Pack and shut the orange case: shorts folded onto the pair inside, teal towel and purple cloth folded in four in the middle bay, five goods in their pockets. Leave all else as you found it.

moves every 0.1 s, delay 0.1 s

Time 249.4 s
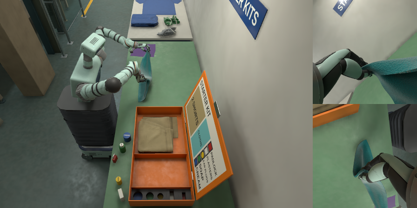C548 R483755547575550544445583498000t511534604i518539604m503542605e437693465 L485758650562579500421562499000t512470605i518458605m503459606e372722680

R523517499498500502500 L523516499500500505500
R523516499498500502500 L523515499500500505500
R522515499499500502500 L523515499500500505500
R520514498499500502500 L521514498500499505500
R520513498499500502500 L520512498500499505500
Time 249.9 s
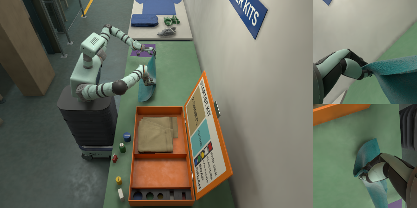C548 R496765547572555542441580495000t511534604i518539604m503542605e445702469 L498768650554584500416554499000t512470605i518458605m503459606e390716679

R519513499498500502500 L520511499500500505500
R518512499498500502500e509513514 L519512499500500505500
R518511499499500502500e508513513 L518511499501500504500
R517510499499500502500 L517510499501500504500
R516510499 L516509499500500504500
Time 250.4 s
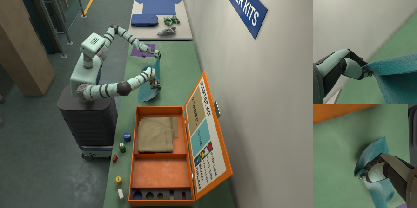C548 R508773547569560541437577493000t511534604i518539604m503542605e450710475 L510776650546589500411546499000t512470605i518458605m503459606e405714674

R514508499499500501500 L514507499500500503500
R507504499 L508503498
hold
hold
hold
